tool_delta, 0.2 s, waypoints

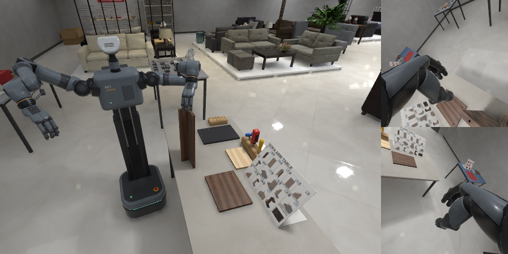R -657 514 739, 1 100 -2, 84 -2 -55, 45, tips 17 16 124, 26 78 124, 6 78 124, -15 78 121. L -28 523 995, -1 100 1, 23 -1 97, 45, tips 17 -16 123, 26 -78 124, 6 -78 125, -15 -78 121. Base. Camera 1799, -1 56 83, 100 1 0

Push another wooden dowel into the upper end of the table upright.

R501499499501500500500t500500500i500500500r500500500 L500501500500500500501t500500500i500500500m500500500r500500500 B500500565
